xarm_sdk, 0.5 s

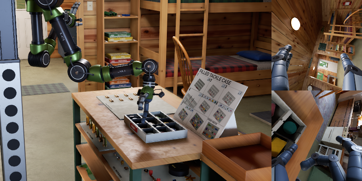R 422 -547 122, -51 -61 -61, -39 -47 79, 62, tips 0 -61 144, 12 59 147, -12 -22 98. L 410 586 478, 64 71 29, 19 22 -96, 126, tips 0 75 145, 12 -74 147, -12 -74 147. Base. Camera -245 -2220 718, 35 90 -26, 94 -35 1
right.set_servo_cartesian([421.5, -547.5, 122.2, 127.6, -0.1, -40.0])
right.set_gripper_position(421)
right.move_thumb(0.0, -60.9, 143.9)
right.move_index(11.5, 59.0, 146.9)
right.move_middle(-11.5, -21.6, 97.6)
left.set_servo_cartesian([409.7, 586.2, 478.2, -73.0, 0.1, -42.1])
left.set_gripper_position(850)
left.move_thumb(0.0, 75.2, 145.4)
left.move_index(11.5, -74.0, 146.6)
left.move_middle(-11.5, -74.0, 146.6)
base.move(0.0, 0.0, 0.0)

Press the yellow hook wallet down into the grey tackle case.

right.set_servo_cartesian([445.9, -505.5, 165.0, 133.1, -5.4, -40.2])
right.set_gripper_position(422)
right.move_thumb(0.0, -60.9, 144.6)
right.move_index(11.5, 59.3, 146.9)
right.move_middle(-11.5, -21.5, 98.1)
left.set_servo_cartesian([409.7, 586.3, 478.2, -73.0, 0.1, -42.1])
left.move_index(11.5, -74.1, 146.5)
left.move_middle(-11.5, -74.1, 146.5)
base.move(0.0, 0.1, 0.0)
